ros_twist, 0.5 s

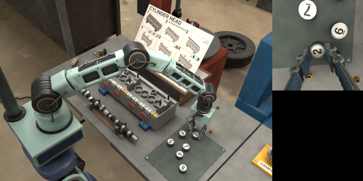R 560 -351 46, 0 0 -100, -20 98 0, 34. Base. Camera -175 -737 1120, 47 53 -71, 75 -66 0

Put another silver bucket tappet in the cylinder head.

twist: {linear: {x: -0.003, y: 0.008, z: 0.066}, angular: {x: 0.00, y: 0.00, z: 0.02}}
gripper: {position: 0.000}
cmd_vel: {linear: {x: 0.000, y: 0.000}, angular: {z: 0.000}}
